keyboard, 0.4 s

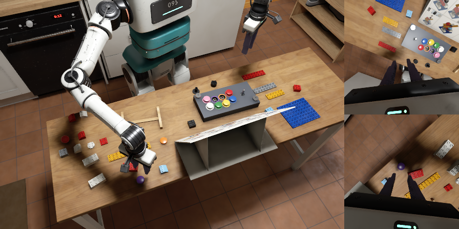R -128 977 396, 0 100 1, -88 -1 48, 43. L 336 813 903, 0 100 0, -61 0 -80, 37. Base. Camera 1046, -1 83 55, 100 1 0

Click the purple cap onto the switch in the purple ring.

R> a10 f17 s22 q1
